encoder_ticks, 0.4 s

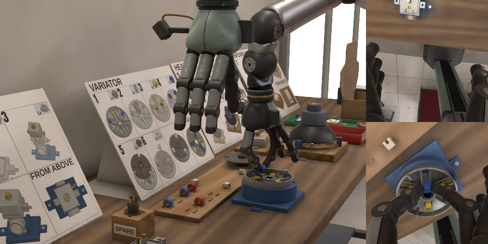R joints 115 37 -123 111 -71 12 -77, 487 -222 943, -3 -5 -100, -55 -84 6, 8, tips 0 -13 145, 23 83 143, 0 12 146, -23 83 143. L joints -22 137 46 125 -72 41 -111, 414 254 1152, 0 0 -100, 0 -100 0, 126, tips 0 76 145, 23 -74 147, 0 -74 147, -23 -74 147. Torso joints 733. Base. Camera 110 1018 1309, 41 -89 -21, -91 -42 0
3352,2475,650,3315,1245,2190,1173,8,0,-13,145,23,83,143,0,12,146,-23,83,143,1794,3604,2570,3467,1225,2519,789,126,0,76,145,23,-74,147,0,-74,147,-23,-74,147,733,0,0,2048

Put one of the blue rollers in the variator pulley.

3328,2469,639,3307,1264,2167,1176,0,0,-9,142,23,83,143,0,5,143,-23,83,143,1793,3603,2570,3468,1226,2518,790,126,0,76,145,23,-74,147,0,-74,147,-23,-74,147,733,0,0,2048
